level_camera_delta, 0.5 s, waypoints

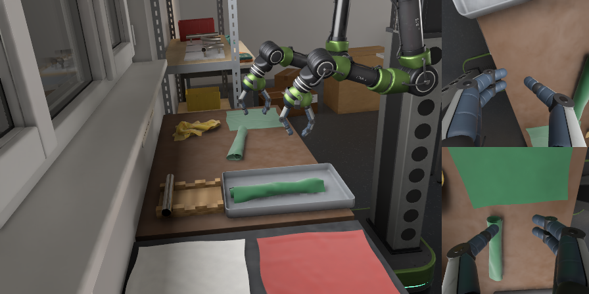R 104 483 1490, 0 100 0, 100 0 3, 56, tips 0 -37 145, 12 36 146, -12 36 147. L 222 472 1207, 0 100 0, -96 0 28, 28, tips 0 23 145, 12 -22 147, -12 -22 147. Base. Camera 1370, -3 39 92, 100 7 0

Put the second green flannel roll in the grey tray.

R421507364501524501506t500497500i500503500m500503500 L500500500500500500501t500500500i500501500m500500500 B500500500
